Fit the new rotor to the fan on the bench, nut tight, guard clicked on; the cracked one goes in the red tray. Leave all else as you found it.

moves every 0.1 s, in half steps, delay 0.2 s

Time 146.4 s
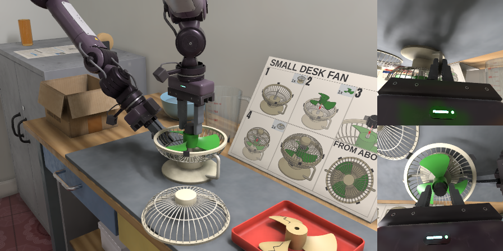C522 R501593469500600500415500553040e489496401 L488610488567571477532501595008e396513543

R499500496500382500500
R499498497500382500500
R497498497500382500500e486466521
R499498497502382501500
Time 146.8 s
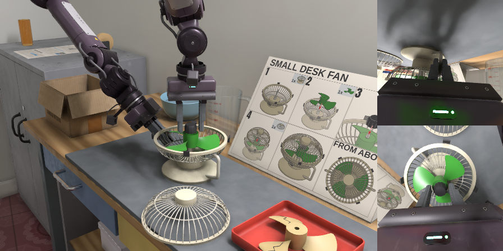C522 R501593469500600500406499466040e488490404 L488610488567571477532501595008e396513543

R499498497502382501500
R499498496500382500500e492486512
R499498496501382498500e498500506
R499500497502382501500e499502504
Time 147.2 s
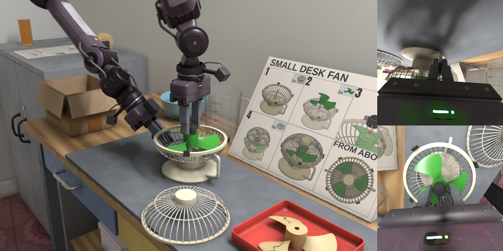C522 R501593469500600499479499402040e485483407 L488610488567571477532501595008e396513543

R499500497500382500500e498504506
R499498497501382498500e499504504
R499498497500382500500e499504502
R499498496500382500500e499504504
